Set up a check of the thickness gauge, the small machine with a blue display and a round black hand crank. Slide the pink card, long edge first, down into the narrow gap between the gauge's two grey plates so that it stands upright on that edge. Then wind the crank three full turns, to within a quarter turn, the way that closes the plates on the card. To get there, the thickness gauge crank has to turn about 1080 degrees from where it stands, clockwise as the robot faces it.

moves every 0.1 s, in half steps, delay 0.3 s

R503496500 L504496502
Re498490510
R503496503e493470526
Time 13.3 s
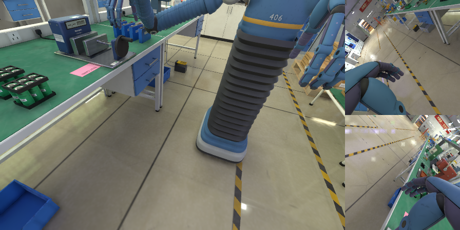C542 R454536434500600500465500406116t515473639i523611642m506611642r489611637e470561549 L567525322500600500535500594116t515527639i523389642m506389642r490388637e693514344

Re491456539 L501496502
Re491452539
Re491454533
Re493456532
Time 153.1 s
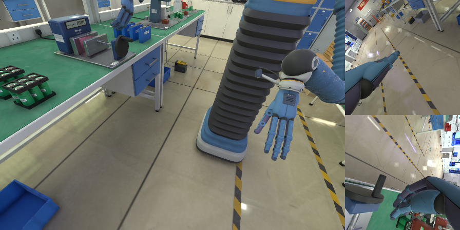C542 R435546457436576488548527417007t515530644i523552643m506553643r489554638e482403555 L588593341500600500535500594031t562380583i527339611m504328617r482338612e707582399

R521494491513468503500
R518496493510474502500
R513496494508482501500
R510496497506488501500
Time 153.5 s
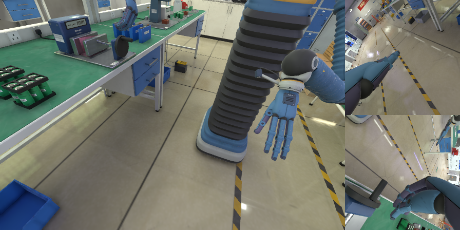C542 R439546455439577480567536435007t515530644i523552643m506553643r489554638e483399548 L588593341500600500535500594031t562380583i527339611m504328617r482338612e707582399

R506496498503494500500
hold
hold
hold
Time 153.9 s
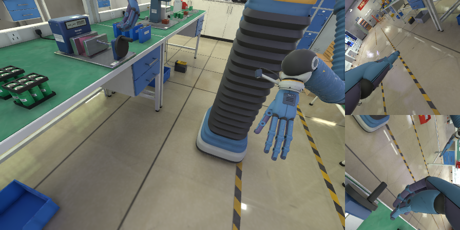C542 R441546453441577477574540445007t515530644i523552643m506553643r489554638e484397544 L588593341500600500535500594031t562380583i527339611m504328617r482338612e707582399

Rt505502500i501506501m500501500
Rt534515496i503532504m501514506r500507503
Rt555540481i505570496m501556509r498536508
Rt553560461i505591474m500594492r495574499
Rt521568449i500568471m498590477r494588480
Rt497550458i498537474m497560469r494571467
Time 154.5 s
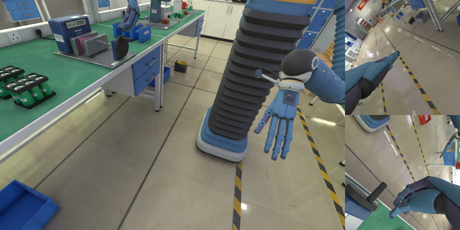C542 R441546453441577477574540446011t525534644i524562645m506557644r489555638e484397543 L588592341500600500535500594031t562380583i527339611m504328617r482338612e707582399

Rt490525478i498514487m498521484
Rt497505496i498502498m499503497
Rt499490508i492473521m499471518r500491507
Rt491474516i488433535m499413519r503437528
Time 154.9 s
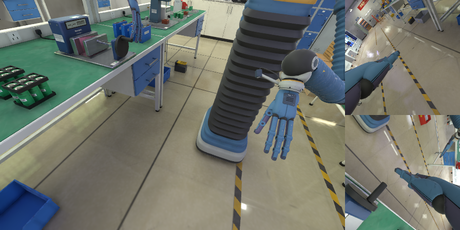C542 R441546453441577477574540446033t575609592i527654619m505660629r483650625e484397543 L588593341500600500535500594031t562380583i527339611m504328617r482338612e707582399

Rt476459514i490401526m502379476r508384502
Rt461448500i496420509m503405441r509387452
Rt463456490i500458498m504457444r506435436
Rt478475491i501488497
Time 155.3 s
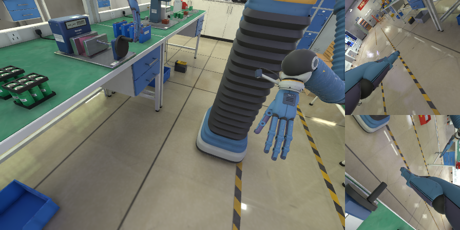C542 R441546453441577477574540446009t568606595i519630636m503630644r482643629e484397543 L588593341500600500535500594031t562380583i527339611m504328617r482338612e707582399

Rt491491494i500495498m500499495r501498488
Rt496495498i500495498m500499497r500500493
R504504502i500495498m500499497r500501494
R507520499t499497500i500496499m500499497
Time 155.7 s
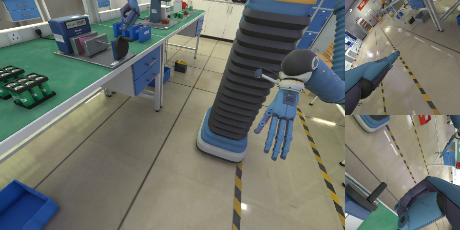C542 R441546453441577477574540446000t525552592i514552646m507534586r491531578e484397544 L588592341500600500535500594031t562380583i527339611m504328617r482338612e707582399

R512538498i501496499m500500497
R513554497i501497499
R513558497
R512550498m500501499
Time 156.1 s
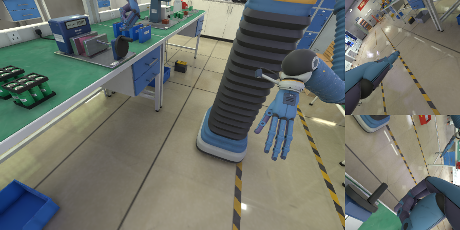C542 R442548453441577477574540446000t522547590i515545643m507533583r491531571e483398543 L588592341500600500535500594031t562380583i527339611m504328617r482338612e707582399

R510536499
R510524499
R507514499
hold
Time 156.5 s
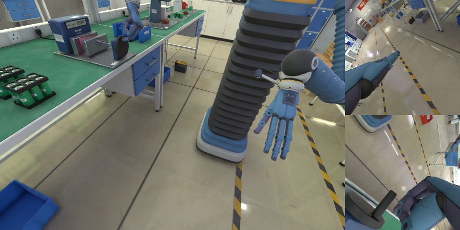C542 R444560452441577477574540446000t522547590i516542642m507534581r491531571e476406540 L588593341500600500535500594031t562380583i527339611m504328617r482338612e707582399

hold
R503496503
hold
R505490509
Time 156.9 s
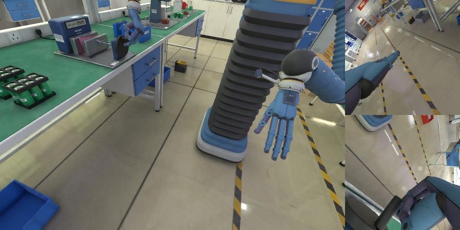C542 R445564452441577477574540446000t522547590i516542642m507535580r491531571e474410538 L588592341500600500535500594031t562380583i527339611m504328617r482338612e707582399

R509480521
R517476536
R522482552
R524498560
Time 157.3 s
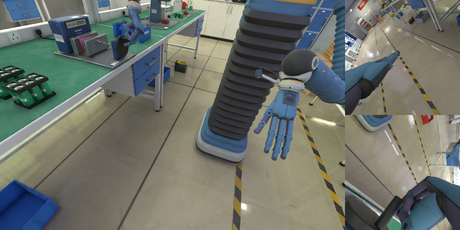C542 R445564452441577477574540446000t522547590i516542642m507535580r491531571e474409539 L588593341500600500535500594031t562380583i527339611m504328617r482338612e707582399

R526516562i500498500
R522534552
R515550537i500498499
R507560518i500498499
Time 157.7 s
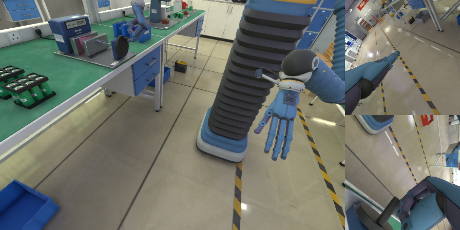C542 R448562462441577476574540446000t522547590i516543643m507535580r491531571e478407549 L588592340500600500535500594031t562380583i527339611m504328617r482338612e707582399

R502564499i500498499
R495558478 L503496500
R487546459
R482528447i499503501
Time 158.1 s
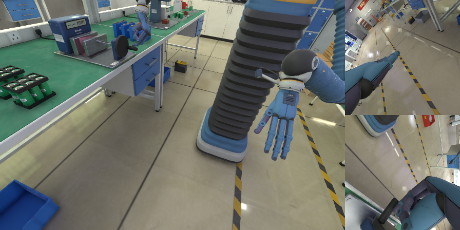C542 R451572469441577476574540446000t522547590i516541642m507535580r491531571e474415554 L588592341500600500535500594031t562380583i527339611m504328617r482338612e707582399

R480508439i499504501
R481484440i499504501
R482462444
R487446459i499504502
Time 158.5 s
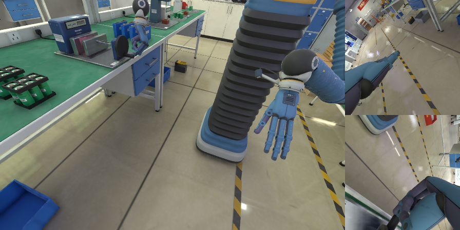C542 R448583462441577477574540446000t522547590i516539641m507535580r491531571e467425545 L588592341500600500535500594031t562380583i527339611m504328617r482338612e707582399

R492434475
R499430496 L501496502
R503430513
R511438532i500497499m500499501
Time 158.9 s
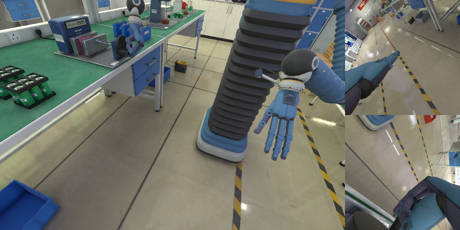C542 R445577451441577477574540446000t522547590i515542642m507535580r491531571e468420536 L588592340500600500535500594031t562380583i527339611m504328617r482338612e707582399

R518452550i500495498
R523472562i501494498
R525494565i501493497
R524518560
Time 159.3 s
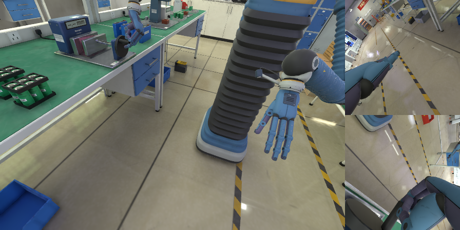C542 R445564452441577477574540446000t522547590i514547644m507535580r491531571e474409539 L588592340500600500535500594031t562380583i527339611m504328617r482338612e707582399

R519538551i501495498 L503498500
R515552537
R510560518
R502562496
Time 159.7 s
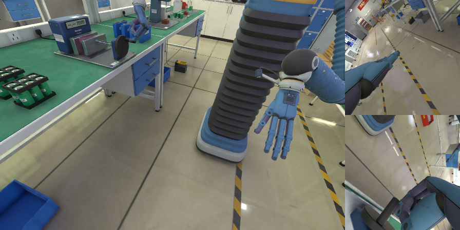C542 R450563465441577476574540446000t522547590i515542642m507534580r491531571e478408551 L588592341500600500535500594031t562380583i527339611m504328617r482338612e707582399

R494558477i499502501
R487544459
R482528447i499504502
R479506440i499505502
